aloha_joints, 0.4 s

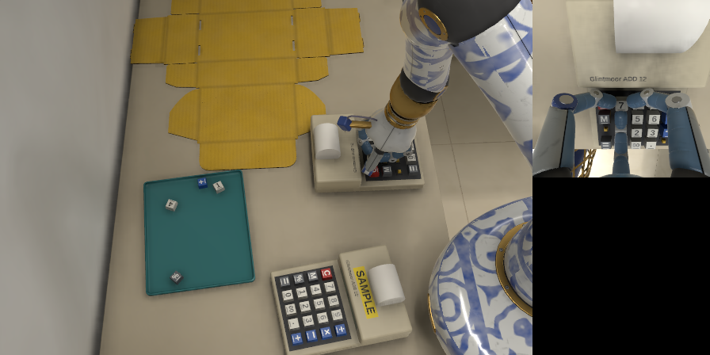R joints 35 43 -29 132 87 29 -20, 265 -289 36, 20 0 -98, -50 -86 -10, 16, tips 0 -16 132, 15 8 133, -13 7 132. Torso joints 594. Base. Camera 454 247 974, 2 -48 -88, -100 4 -4
[0.609, 0.750, -0.511, 2.305, 1.521, 0.504, -0.353, 0.11, 0.000, -0.016, 0.132, 0.015, 0.008, 0.133, -0.013, 0.007, 0.132, 0.594, 0.000, 0.000, 0.000]

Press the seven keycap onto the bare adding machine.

[0.609, 0.751, -0.511, 2.304, 1.521, 0.504, -0.353, 0.13, 0.000, -0.018, 0.132, 0.017, 0.009, 0.133, -0.014, 0.008, 0.132, 0.594, 0.000, 0.000, 0.000]
